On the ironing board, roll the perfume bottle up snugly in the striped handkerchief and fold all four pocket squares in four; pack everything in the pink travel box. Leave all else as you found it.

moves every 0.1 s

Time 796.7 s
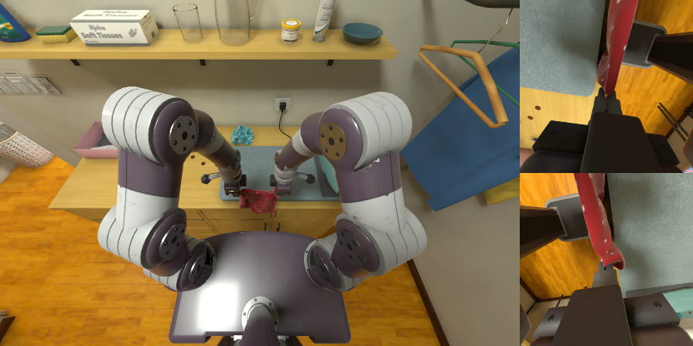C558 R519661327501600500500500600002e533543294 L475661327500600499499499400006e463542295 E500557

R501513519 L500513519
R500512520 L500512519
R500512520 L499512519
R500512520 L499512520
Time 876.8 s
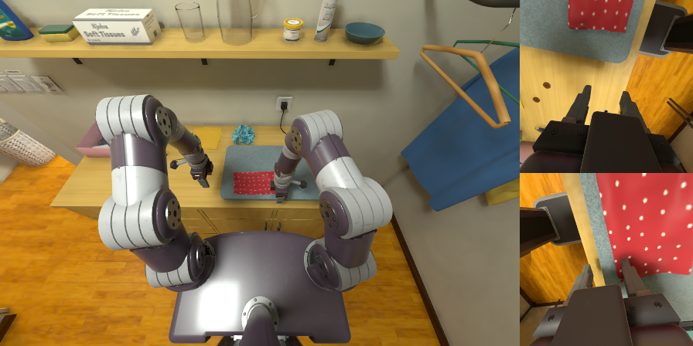C558 R521691337500600497500503600054e529568317 L441668347500600500499500400054e445553308 E500557

R504496500
R507498498
R509499496
R511500495
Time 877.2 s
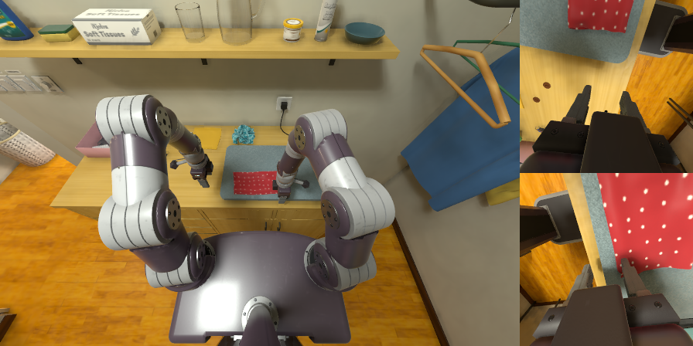C558 R524690337500600497500503600054e530567317 L441668347500600500499500400054e445553308 E500557

R511500494
R510500495
R508501496
R507501496
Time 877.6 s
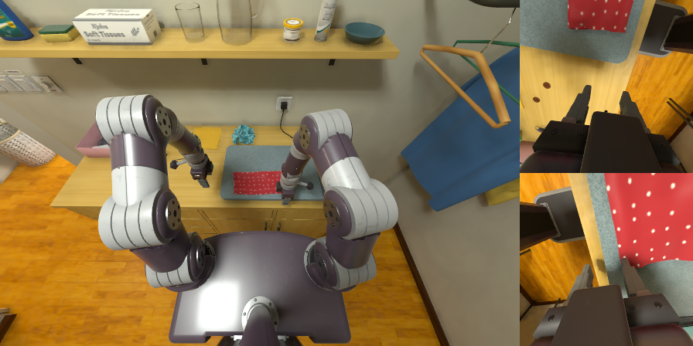C558 R528691335500600497500503600054e533567317 L441668347500600500499500400054e445553309 E500557

R506501497
R504501498
R502501499
hold
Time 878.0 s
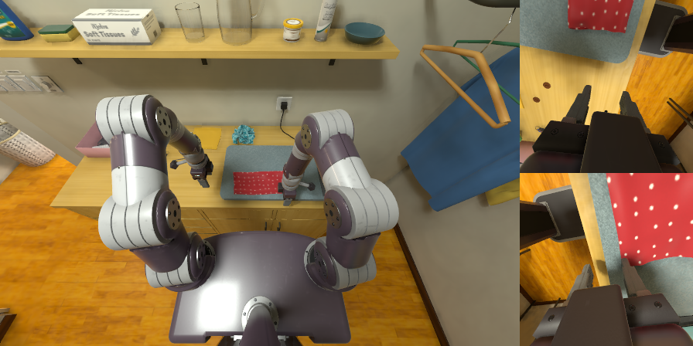C558 R529691335500600497500503600053e534567317 L441668347500600500499500400054e445553309 E500557

R501496499
R501492499
R501489499
R501488499500501500496
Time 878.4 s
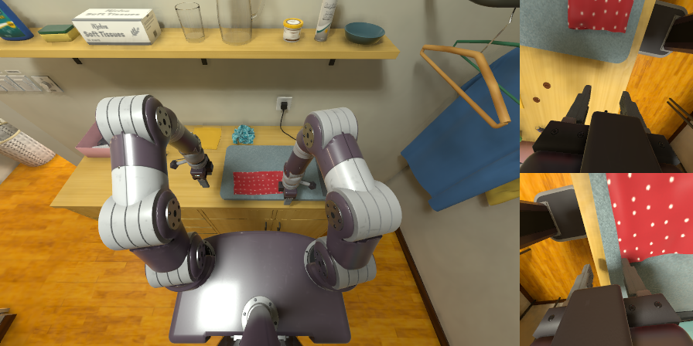C558 R529688334500600497500503600054e534565316 L441668347500600500499500400054e445553308 E500557

R500489501500508499500
R499491502500514499500
R499492505501517500500
R500493507501518500500
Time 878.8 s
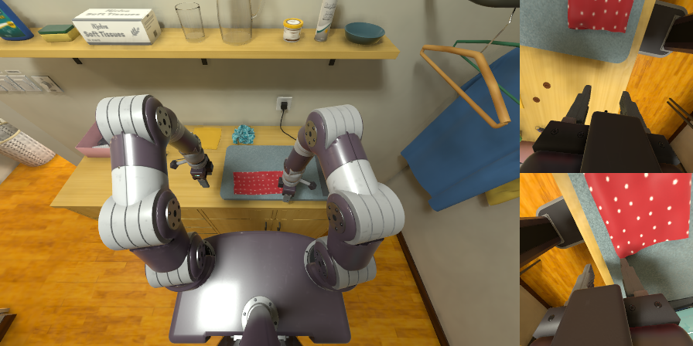C558 R529684336500600498521502598050e535562314 L441668347500600500499500400054e445553309 E500557

R500494509501517500500
R499494510500517500500
R498494511500517500500
R498494512501517499500
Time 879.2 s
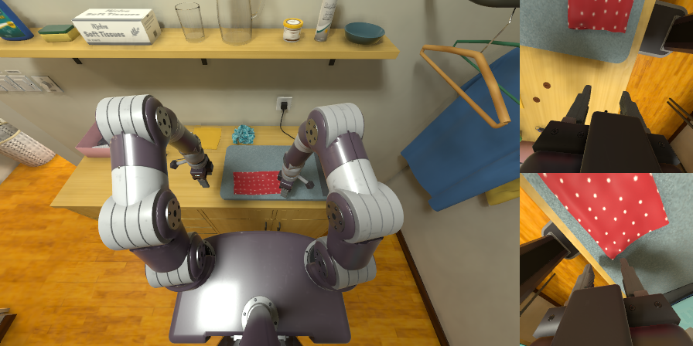C558 R528682341500600498545502589050e535561314 L441668347500600500499500400054e445553308 E500557

R499495512501518499500
R499496512501518500500
R498498510501517500500
R498498510501517500496
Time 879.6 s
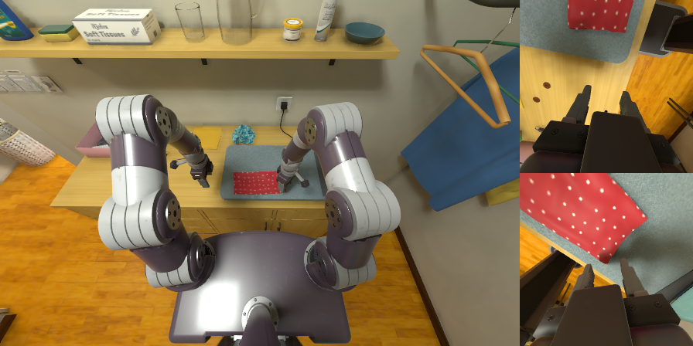C558 R527681346500600499567500574050e535561315 L441668347500600500499500400054e445553308 E500557

R498499509500517500500
R499500507500517500500
R498500507501517500500
R498500507501518500500
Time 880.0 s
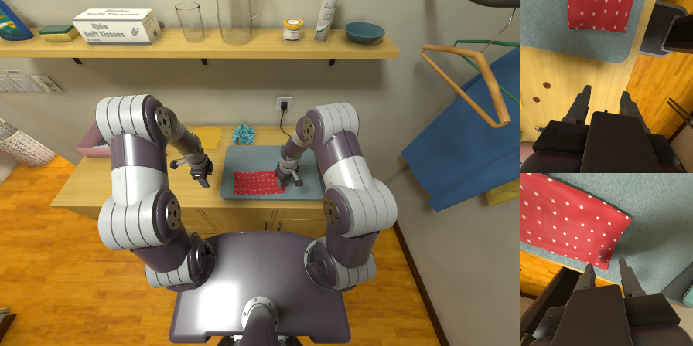C558 R526681350500600499584500554046e534563317 L441668347500600500499500400054e445553308 E500557

R498501507500517500500
R498502506500517500500
R497503507500517500500
R497503507501517500500
